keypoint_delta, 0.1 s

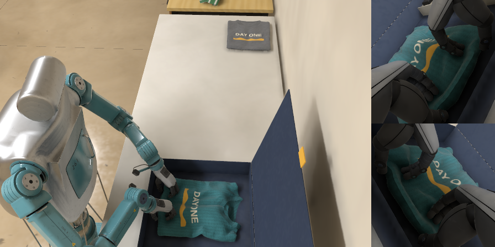R -142 1399 864, -12 99 1, 96 11 26, 30, tips 15 24 124, 21 70 125, 4 69 125. L -130 1399 985, -13 99 2, -89 -12 45, 30, tips 15 -25 125, 21 -71 125, 4 -69 125. Base. Camera 1434, -2 71 71, 100 3 0

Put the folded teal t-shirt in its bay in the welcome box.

R500500500505500502497499500t500501500i500498500m500499500 L500500500505500498497499502t500500500i500503500m499499500 B500500500
